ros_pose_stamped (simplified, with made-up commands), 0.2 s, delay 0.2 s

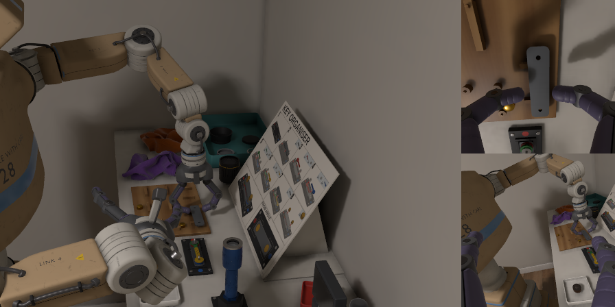R 385 -162 1131, -29 95 -7, 91 26 -33, 126, tips 0 -74 146, 0 74 147. L 442 275 847, 5 0 -100, 96 27 5, 29, tips 0 23 130, 0 -22 131. Base. Camera 587 -1134 1716, -4 90 -44, 100 6 3
right_pose: {position: {x: 0.3850, y: -0.1618, z: 1.1312}, orientation: {x: -0.527, y: -0.507, z: -0.307, w: 0.609}}
right_gripper: {position: 0.1261}
right_thumb: {thumb_x: 0.0000, thumb_y: -0.0744, thumb_z: 0.1461}
right_index: {index_x: 0.0000, index_y: 0.0736, index_z: 0.1467}
left_pose: {position: {x: 0.4425, y: 0.2754, z: 0.8469}, orientation: {x: 0.605, y: 0.796, z: 0.015, w: 0.018}}
left_gripper: {position: 0.0290}
left_thumb: {thumb_x: 0.0000, thumb_y: 0.0233, thumb_z: 0.1305}
left_index: {index_x: 0.0000, index_y: -0.0224, index_z: 0.1305}
base: {forward: 0.0000, left: 0.0000, turn_left: 0.000}

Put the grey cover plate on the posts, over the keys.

right_pose: {position: {x: 0.3841, y: -0.1618, z: 1.1316}, orientation: {x: -0.526, y: -0.508, z: -0.308, w: 0.608}}
left_pose: {position: {x: 0.4442, y: 0.2749, z: 0.8365}, orientation: {x: 0.606, y: 0.796, z: 0.002, w: -0.002}}
left_gripper: {position: 0.0292}
left_index: {index_x: 0.0000, index_y: -0.0229, index_z: 0.1304}
base: {forward: 0.0002, left: -0.0001, turn_left: 0.000}
